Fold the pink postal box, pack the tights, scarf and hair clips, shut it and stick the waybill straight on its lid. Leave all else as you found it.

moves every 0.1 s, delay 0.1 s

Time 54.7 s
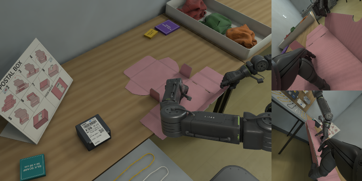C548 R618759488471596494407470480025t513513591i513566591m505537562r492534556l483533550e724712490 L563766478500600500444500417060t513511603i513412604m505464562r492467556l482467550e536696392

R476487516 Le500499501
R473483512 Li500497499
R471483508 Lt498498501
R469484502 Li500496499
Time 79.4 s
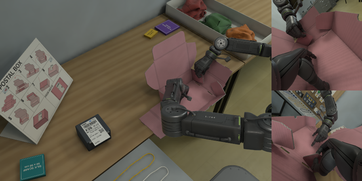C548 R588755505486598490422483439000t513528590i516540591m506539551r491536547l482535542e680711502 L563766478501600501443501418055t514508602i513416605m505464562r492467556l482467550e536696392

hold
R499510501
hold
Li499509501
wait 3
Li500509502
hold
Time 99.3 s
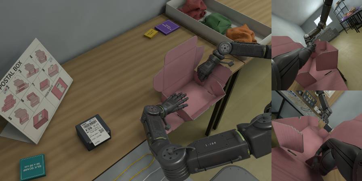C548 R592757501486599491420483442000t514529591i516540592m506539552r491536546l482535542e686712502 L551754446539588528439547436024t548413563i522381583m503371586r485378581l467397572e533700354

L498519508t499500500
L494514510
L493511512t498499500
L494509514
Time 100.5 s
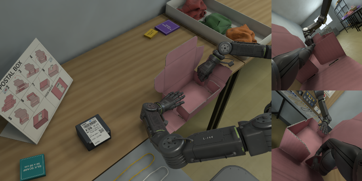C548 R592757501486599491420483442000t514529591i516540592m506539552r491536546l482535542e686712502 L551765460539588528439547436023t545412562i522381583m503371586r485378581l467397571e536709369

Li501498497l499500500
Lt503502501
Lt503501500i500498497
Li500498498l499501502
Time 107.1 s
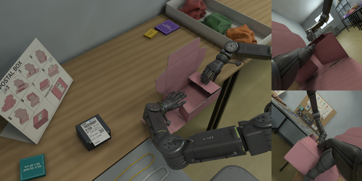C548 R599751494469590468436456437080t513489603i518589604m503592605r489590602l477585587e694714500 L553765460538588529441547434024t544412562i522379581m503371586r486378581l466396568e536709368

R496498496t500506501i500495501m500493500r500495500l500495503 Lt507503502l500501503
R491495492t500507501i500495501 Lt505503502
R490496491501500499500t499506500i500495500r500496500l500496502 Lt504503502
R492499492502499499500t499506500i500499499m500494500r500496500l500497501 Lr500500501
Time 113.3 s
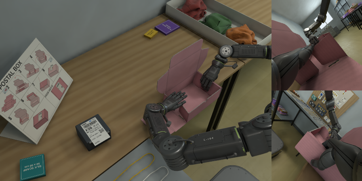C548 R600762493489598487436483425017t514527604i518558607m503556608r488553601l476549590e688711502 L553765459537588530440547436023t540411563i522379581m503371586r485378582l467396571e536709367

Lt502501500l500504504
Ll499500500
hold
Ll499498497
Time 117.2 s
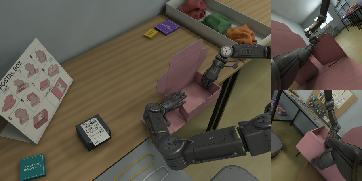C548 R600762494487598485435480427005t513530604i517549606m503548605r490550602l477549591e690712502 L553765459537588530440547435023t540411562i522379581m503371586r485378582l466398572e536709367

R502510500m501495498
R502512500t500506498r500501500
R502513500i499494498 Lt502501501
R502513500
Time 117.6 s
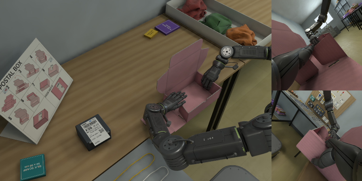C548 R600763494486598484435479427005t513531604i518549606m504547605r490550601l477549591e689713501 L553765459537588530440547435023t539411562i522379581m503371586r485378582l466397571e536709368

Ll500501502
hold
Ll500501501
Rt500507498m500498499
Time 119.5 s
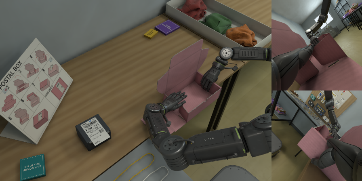C548 R600765494486598485435480427005t513531604i517549606m503548605r490550601l477549591e689713501 L553765459538588530441547435023t540411561i522379581m503371586r485378582l467399573e536710368

Lt502501502
Lt502502502
hold
hold
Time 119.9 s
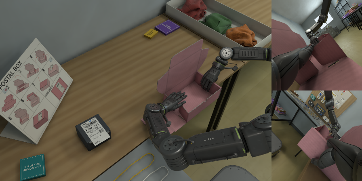C548 R600765494486598485435480427005t513531604i517549606m503548605r490550601l477549591e689713501 L553765459538588529441547435023t539411562i522379581m503371586r485378582l466397571e536710368

R502512500
hold
R502513500 Lt502501502l500501501
Lt503502502
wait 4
R502510500t500509497i500493498m500497499 L500493494499502500500t503501502
R502508500t501516494i500490496m500495498r500499500 L498481488499503500500t504502502l501501501
R502505500t502520492i500488495m500494498 L493470481t503501501
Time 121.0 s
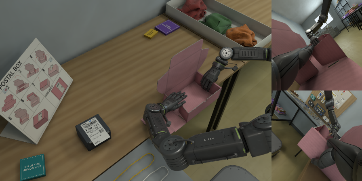C548 R600765494487598485435480427004t513531604i517549606m503548605r490550601l477549591e689713501 L553765458538588528440547435023t540412563i522379581m503371586r485378582l466398572e536708366

R502502500 L488464479t503500499l500499500
R502500499r500499500 L490473483t504500499
R501498500i499487495m501493497 L494484490t504500499l499499499
R501498506 Ll500499499
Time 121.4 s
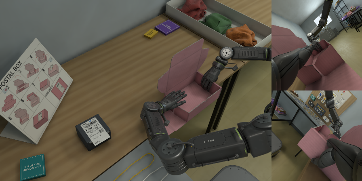C548 R600765494487598485435480427004t514532604i518549606m503548606r490549601l477549591e690713501 L550755452538588528439547436024t545412563i522379581m503371586r485378582l467397572e534703360

R500498512 Lt501500499l500499498
R499498517 Ll500499499
R499499517499499501500 Ll500499498
R499499513 Ll500499499
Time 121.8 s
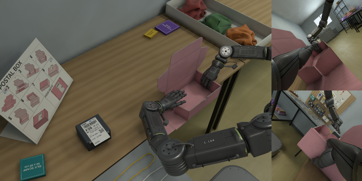C548 R600764498487598485435480427004t514532604i518549606m504548606r490549601l477549591e688713501 L549754452539588527439547436024t547413562i522379581m503371586r485378582l467397572e534703359

hold
hold
Ll500499498
hold
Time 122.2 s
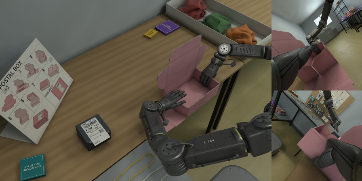C548 R600764500487598484436479426004t514532604i518549606m504548606r490549601l477549591e687713501 L549754452539588527439547436024t547413562i522379581m503371586r485378582l467396571e534703359

hold
R501497500t500510497i499494498m500497499 Ll500499499
R502495501500499500500t499500500i500499500m500499500 Ll500499499
R503492502t500499500i500501500m500501500r500501500l500501500
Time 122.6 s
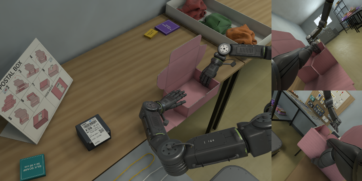C548 R600764501487598484436479426005t514531604i517549606m504548606r490549601l477549591e687713501 L549754452539588527439547436024t547413562i522379581m503371586r485378582l467397572e534703359

R503491502t500499500i500502500m500502500r500502500l500502500 L500498498500499501500l499499498
R503491502t500499500i500503500m500503500r500503500l500503500 L493490490499495502500
R502490501t500499500i500503500m500503500r500504500l500504500 L487481481497489504500
R500482499501499500500t499492499i500509499m500509499r500509500l500508500e500490505 L487478472495484506500l500499499
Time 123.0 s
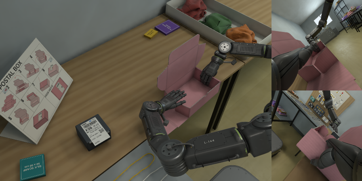C548 R601761501487598484436479426010t514528605i518552606m504550606r490551601l477552591e687711502 L548753450537589528440546434024t547413562i522379581m503371586r485378582l466397572e533700355

R499472497503499498500t499487500i500512500m500513500r500510501l500510501 L492481467494481508500l500499499
R497460496504500497500t499483500i500515500m500512500r500513501l500513501 L496484465493479509500
R495453494505501495500t500482500i500516500m500517500r500516501l499518499 L498486466493478509500l500499499
R487452488506504494500t500481500i500517500m500519500r500519500l500519497 L499486466493478509500
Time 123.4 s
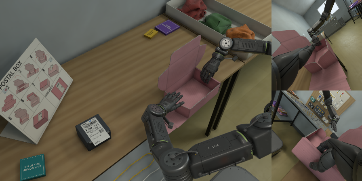C548 R600752501489599487436483425038t513514605i518566606m504564606r490564602l477565593e688706505 L544747440523593528453535419024t547413562i522379581m503371586r485378582l466396571e534690340

R477457480507509493500t500484500i500515500m500519500r500519500l500517495 L500487468494480508500
R466473472508514492500t500485498i500512499m500516499l500512495 L501489477496486505500
R459491468507518493500i500508499r500510499l500507496e466490502 L501493487498492503500
R458517470505515495500i500506499
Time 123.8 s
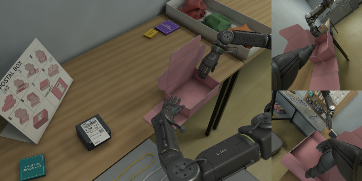C548 R592740495497600496428495431080t513493604i518585605m504586606r490586603l477586587e681700507 L544743431509596525468527409024t547413562i522379581m503371586r485378582l466396571e538683330

R462537477503510497500
R472549484502505499500t500499500r500501500
R482552490
R492548495
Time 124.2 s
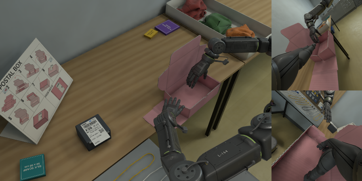C548 R580751488501600499420500440080t513490603i518588605m504589605r490590602l477585587e671705503 L543743430508597525469526408024t547413562i522379581m503371586r485378582l466396571e538683329

R498543497
R501535499
R501527500
R501517500
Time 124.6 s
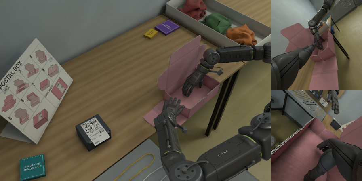C548 R579764487501600500420500440080t513490603i518588605m504589605r490590602l477585587e669711500 L544743430508597525469526408024t547413562i522379581m503371586r485378582l466396571e538683329

hold
Rm499501501 L501500500
hold
Rm499501502
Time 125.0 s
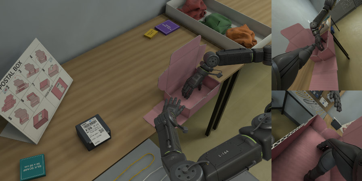C548 R579766487499600499420499440080t513490603i518588605m504589604r490590602l477586587e669712500 L544743430508597525469526408024t547413562i522379581m503371586r485378582l466396571e538683329

Rm499502502
hold
hold
hold
hold
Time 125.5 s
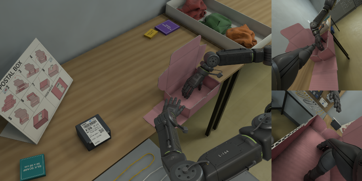C548 R579766487498600499420498440080t513490603i518588605m504589605r490590602l477586587e670712500 L544743430508597525469526408024t547413562i522379581m503371586r485378582l466396571e538683329

hold
Rt500500499m499503501 L500499500
Lt501501501i500501502l500499499
Lt513512507i497506507m500513511r500504504l500501500
Rt500500501 Lt519535522i494517515m499553519r501529518l501513511
Rm498503501 Lt506559535i492523518m501583496r504570511l507546516
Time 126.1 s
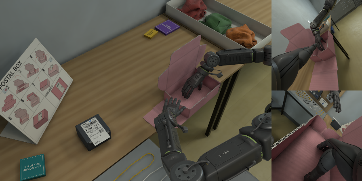C548 R579766487498600499420498440080t513489602i518588605m504589605r490590602l477587586e670712500 L544743430508597525469526408023t559424570i519386589m503390600r485387589l467399574e538683329

Rt500500501 Lt471575536i493523515m502573465r506580476l514566494
L500500500t453566522i496517509m501538459r505555459l513555469
Rm498504501 Lm500509477l513524465
Lt480521498m501502494l505503482
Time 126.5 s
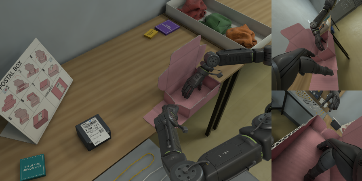C548 R579766487498600499420498440080t513490603i518588605m504589605r490590602l477587586e670712500 L544743430508597525469526408053t524503606i513410603m505463565r491466562l482467556e538683329

Lt489508498m500500497r501501495l501500494
L501507497500499499500t494495500i500504502r500500496
L503526490502497499500t496490498i500509500m500500499r500499497
L504545485505495498500t499489494i500510497
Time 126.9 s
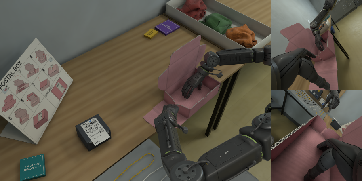C548 R579766487498600499420498440080t513490603i518588605m504589606r490590602l477587586e670712500 L544745429508596525470527408051t513503604i513416605m505463562r491467556l482467550e538683329

Rt500499500 L501558485508495497500t499489488i500512489
Rm498504500 L497561489510496497500t500490488i500511487
L493557493510497498500t500493493i501510491
Rm498505500 L491546500508498499500t500496496i500503496
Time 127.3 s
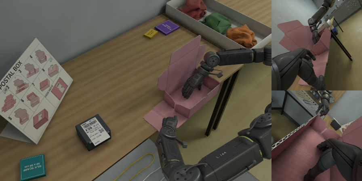C548 R579766487498600499420498440080t513489603i518588605m504589605r490590602l477587586e670712500 L544763426511593535475536410030t513490592i513432592m505464563r492466556l482467550e540691329

L487529513503499501500t500497499i500503499e503532513
L486514521496500502500t500497499e496518520
L490506520488500504500t500495499i500504499m500500498r500500498l500500499
L495501512483500506500t500499500i500501500m500500499r500500499l500500499
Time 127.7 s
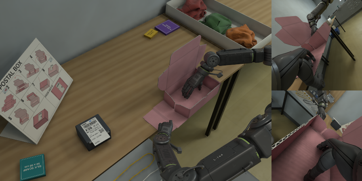C548 R579766487498600499420498440080t513489603i518588605m503589605r490590602l477587586e670712500 L540771430510594534475535410024t513486590i514435590m505464562r492466555l482467550e539699334

Rm498505500 L497497506480498508500i500499501m500500501l500500501
L497494504479497509500t501500500i499497503m500500501r500500501l500500501
L496493505478497510500t500499500i499496504e484471526
L495492506478496511500
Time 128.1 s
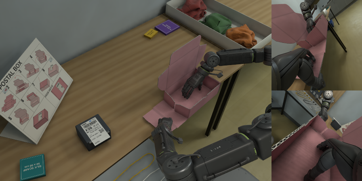C548 R579766487498600499420498440080t512489603i518588605m503589605r490590602l477587586e670712500 L540769431502599513474513404024t514488591i514438588m505464563r492466555l482467550e534690342

L496492506477496512500i498494505
Rm500505500 L497492506477496512500i498494505
L499493505478497511500t500498499i498493506
Rm501504500 L501494505479498510500i498493506
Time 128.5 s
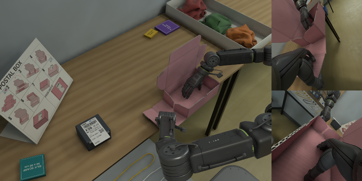C548 R579766487498600499420498440080t512489603i518588605m501591605r490590602l477587586e670712500 L539766432490599490477488403025t513488591i514437589m505464562r492466556l482467550e531686349

Rm502503500 L502495505479498509500i498492505
Rt501500500 L502496504480498508500t501498498i498491505
Rm503502500 Li497490505
Li497489506
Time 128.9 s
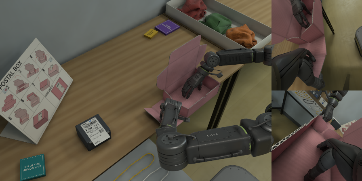C548 R579766487498600499420498441080t513490603i518588605m501592605r490590602l477587586e669712500 L539764433482594471481468407025t514488591i514437590m505464562r492466556l482467550e529685358

Rm504501501 Lt500497498i497489505
Li497489505
Rm504500501
Rm504499501 Lt501498498
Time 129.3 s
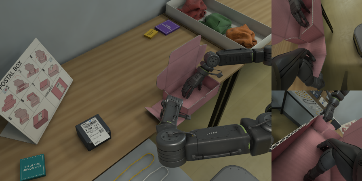C548 R579766487498600500419498441080t513490603i518588605m502592605r490590602l477587586e669712500 L540763433481593470481466408025t513487591i513435591m505464562r492466556l482467550e529685358

Rm505499501 Li498490504
L499504499
Rm505498502 L501497500502500499500i498490504
L503487503509501496500
Rt499500500m504497502 L506477506515501494500t500499499i500501500
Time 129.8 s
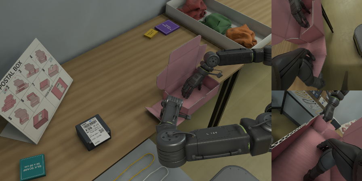C548 R578766487498600499419498441080t514489603i518588605m503592605r490590602l477587586e669712500 L539762434482595473480470407029t515486590i512426595m505464562r492466556l482467550e529685357

Rm504497501 L510470509518502492500t499494499i502515494m500500498r500500498l500500498
L513466512519502491500t499487498i504523491m500500497l501500498
L515466514519503490500t500482495i504521490r500500497l501500498
Rt499501500 L517465517520503489500t500504501i499494502m500500502r500500501l500500501
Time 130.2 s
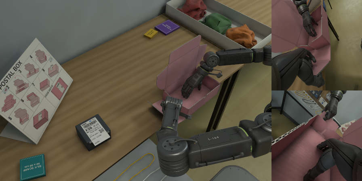C548 R578766487498600499419498441080t513489603i518588605m503591605r490590602l477587586e670712500 L543752438491599493476491403012t513480589i516448586m505464560r492466554l482467549e531683349

Rm504497502 L520465521520505488500t501508501m500500502r500500502e501493492
Re496498500 L523466527519506488500t501508501e499496501
Rt499502500m503496501 L526468531518508490500i499495501m500500501r500500501e498499509
L529473535515509492500t501502500e496502519
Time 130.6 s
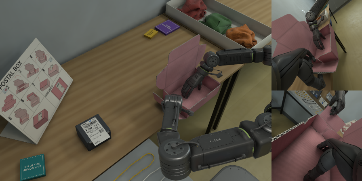C548 R578766487498600499419498441080t513489603i518588605m504591605r490590602l477587586e670711500 L550742446503599515471515406028t514490591i513435592m505464562r492466555l482467550e531682348

Rt499502500m503495501 L532479538513509494500t501500499e495504529
Rt500503501m503495502 L535487542509509495500t501497499e494505539
Rm503495502 L536495544506509496500t501495498
Rt501503501 L530501535503507498500t500494498r500501500
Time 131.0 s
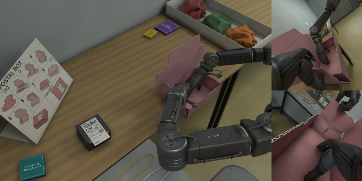C548 R578766487498600500419498441080t512491603i518588605m504591605r490590602l477587586e669711500 L561736459511596525462527412030t515491591i513435592m505463562r492466556l482467550e529683358

L519502523t500494498
Rt501503500m502494502 L502495507t500493497
L489485493501500499500t500495498
L481472487501501499500
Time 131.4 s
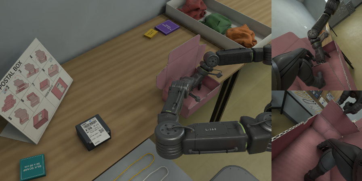C548 R578766487498600499420498441080t513492603i518588605m505592605r490590602l477587586e669711500 L564734464512596526459528413023t515485589i513435592m505464563r492466556l482467550e529683363

Rm501493503 L480464488
Rm501492503 L486470493500502500500t500501500
hold
Rt500498501 L498493499t500502501
